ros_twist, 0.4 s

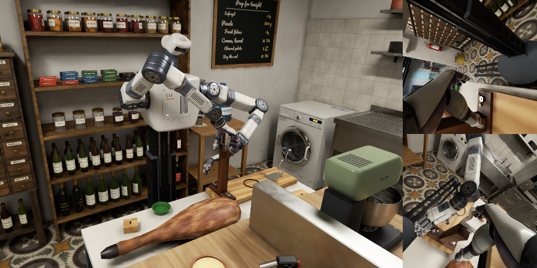R 349 155 300, 0 -4 -100, -8 100 -4, 96, tips 16 -12 123, 21 106 124, 4 106 125, -12 107 121, -28 104 102. L 272 167 107, 30 -29 -91, 69 72 0, 96, tips 15 12 123, 21 -106 124, 4 -106 125, -12 -103 122, -28 -100 105. Base. Camera 1429 -593 841, -82 46 -34, 49 87 3

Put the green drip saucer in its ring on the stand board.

right_twist: {linear: {x: 0.001, y: 0.001, z: 0.122}, angular: {x: 0.00, y: 0.00, z: 0.00}}
right_gripper: {position: 0.096}
right_thumb: {thumb_x: 0.000, thumb_y: 0.000, thumb_z: 0.000}
right_index: {index_x: 0.000, index_y: 0.000, index_z: 0.000}
right_middle: {middle_x: 0.000, middle_y: 0.000, middle_z: 0.000}
right_ring: {ring_x: 0.000, ring_y: 0.000, ring_z: 0.000}
right_little: {little_x: 0.000, little_y: 0.000, little_z: 0.000}
left_twist: {linear: {x: -0.098, y: 0.015, z: 0.025}, angular: {x: 0.02, y: 0.12, z: 0.38}}
left_gripper: {position: 0.096}
left_thumb: {thumb_x: 0.000, thumb_y: 0.000, thumb_z: 0.000}
left_index: {index_x: 0.000, index_y: 0.000, index_z: 0.000}
left_middle: {middle_x: 0.000, middle_y: 0.000, middle_z: 0.000}
left_ring: {ring_x: 0.000, ring_y: 0.000, ring_z: 0.000}
left_little: {little_x: -0.001, little_y: -0.004, little_z: -0.002}
cmd_vel: {linear: {x: 0.000, y: 0.000}, angular: {z: 0.000}}
